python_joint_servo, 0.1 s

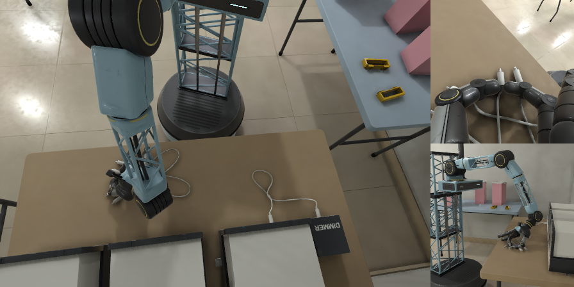R joints 3 77 10 79 121 -69 60, 701 -146 12, -30 -69 -66, -95 29 13, 5, tips 0 -16 159, 30 119 162, 0 12 160, -30 126 155. Torso joints 639. Camera 859 191 883, -38 -2 -92, -22 97 7
arm.servo_j([0.056, 1.345, 0.177, 1.377, 2.115, -1.201, 1.052])
arm.gripper.move(0.005)
arm.move_thumb(0.000, -0.016, 0.159)
arm.move_index(0.030, 0.119, 0.162)
arm.move_middle(0.000, 0.012, 0.160)
arm.move_ring(-0.030, 0.126, 0.155)
torso.move(0.639)

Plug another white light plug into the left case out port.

arm.servo_j([0.056, 1.352, 0.177, 1.371, 2.115, -1.200, 1.051])
arm.gripper.move(0.000)
arm.move_thumb(0.000, -0.003, 0.150)
arm.move_index(0.030, 0.125, 0.157)
arm.move_middle(0.000, -0.008, 0.147)
